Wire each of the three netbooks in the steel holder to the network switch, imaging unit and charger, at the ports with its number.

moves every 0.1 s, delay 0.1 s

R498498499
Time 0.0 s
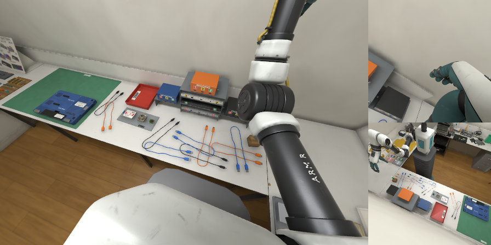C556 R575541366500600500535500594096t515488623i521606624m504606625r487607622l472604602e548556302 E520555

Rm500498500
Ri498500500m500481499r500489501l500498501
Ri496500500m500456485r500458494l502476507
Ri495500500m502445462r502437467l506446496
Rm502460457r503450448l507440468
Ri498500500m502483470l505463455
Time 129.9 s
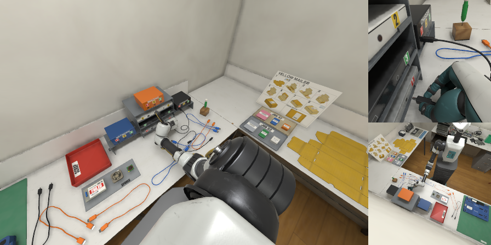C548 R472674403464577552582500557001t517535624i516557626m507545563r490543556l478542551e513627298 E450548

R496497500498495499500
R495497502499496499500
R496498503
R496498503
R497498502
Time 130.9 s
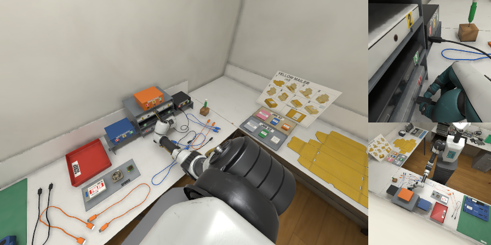C548 R469673406463579550580500560001t516535624i516557626m507545563r490543556l478542551e511626301 E450548

Rt502510497i501490496
Rt502512496i502487495
Rt503515495i503485494
R498499499501505501500t504525490i505476489m500500501r500500501
R494499499502512502500t505536481i507465479
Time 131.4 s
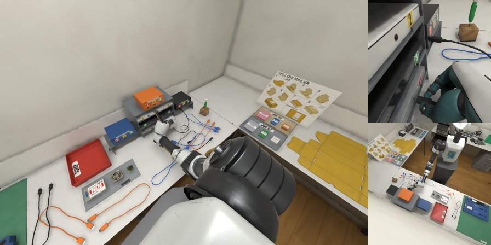C548 R469673406463578550580500560001t516535624i517557626m507545563r490543556l478542551e511626301 E450548

R491499499503515502500t506541476i509460474
R491498501504514502500t507542475i510458472
R492498502505511502500i510458471m500500499r500500499
R492498504505509502500t508539477i510456470
R492499504504507502500t509536478i511454469
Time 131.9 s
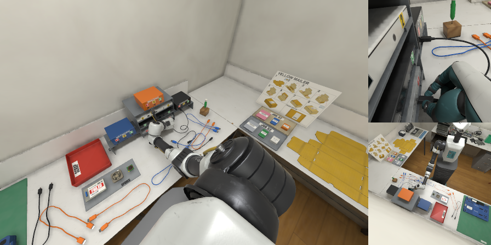C548 R466674406474574562592500539000t513541622i515561626m507545563r490543556l478542551e500622303 E450548

R492498504504505502500t510534480i512452468
R493498503
hold
Rt510531482i512450467
hold
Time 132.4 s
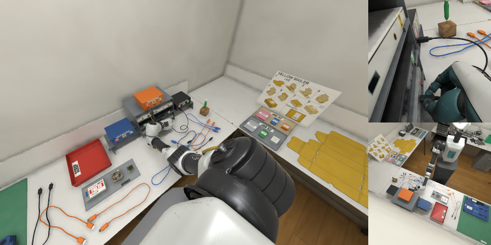C548 R465674407476571566594500534000t513543621i515562626m507545563r490543556l478542551e497620304 E450548

hold
R497498503499496500500t509526486i510456475
R500498504497489499500t509523489i509459478
R503497504495484498500t509520490i508461480
R504497504495482497500t509519491i508463482
R504497502496486497500t508520491i507466483
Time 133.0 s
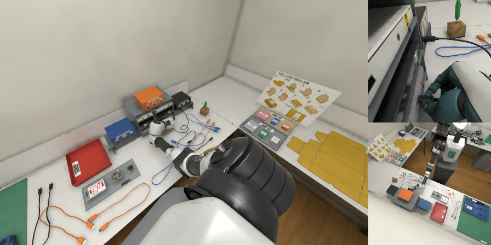C548 R467674407467576556586500551000t515539623i516559626m507545562r490543556l478542551e505624303 E450548

R503497498i507469485
R501498497i506471485
R501497497t505524490i506471486
Rt503521492i505474488
Rt503519493i505477489
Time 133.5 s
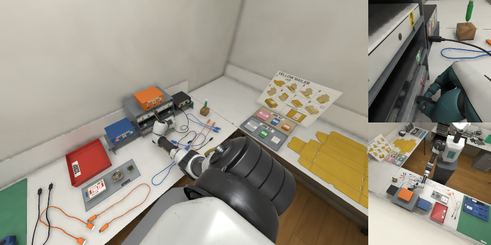C548 R468674406465577553583500556000t518536624i516557626m507545562r490543556l478542551e509625301 E450548

Rt503521492i505476489
R500498499t501510497i502488496
R499498499t500501500i500501500
R499498499t500498500i499503500
Rt501496500i500504500
R501496498t500491500i499509500m500499503r500499502l500499502
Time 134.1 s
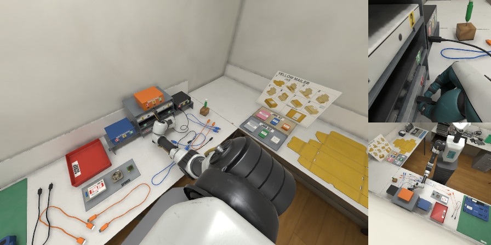C548 R468673407465577553583499556003t517534624i516559626m507545563r490543556l478542551e508625302 E450548

R502493496t499492500m500499504r500497504l501498503
R505489492t498496500i500505499m499499508r500498506l501498506
R507484489r500499503l500499503
R509480486500497500500r500500502l500500502
R509479485499493501500m500500502r500500502l500500502
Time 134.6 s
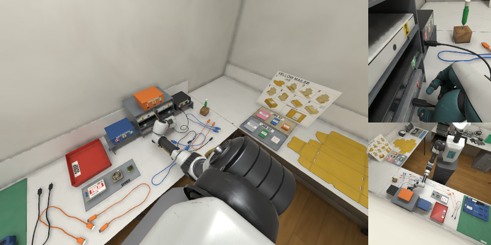C548 R470668403464577552582500557014t516526624i516568625m506543571r490541562l478540556e513628298 E450548

R509483484498487501500t499500500m500500502
R507488484498483500500m500500502r500500502
R507492484498480500500m500500502r500500502l501500502
R507493484498480500500m500500502r500500502
R507492483498480500500r500500502
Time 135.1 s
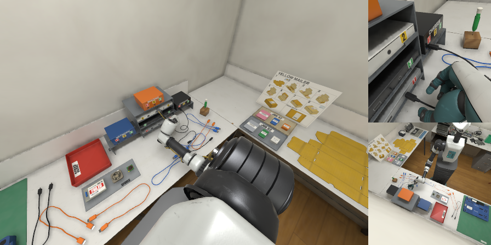C548 R473663395452579539565502576014t515526624i516568625m506543573r490540565l479539559e527630294 E450548

R506490482497480500500
R506490481497480500500
R506490480497480499500
R505491478497480499500
R504490477497479499500
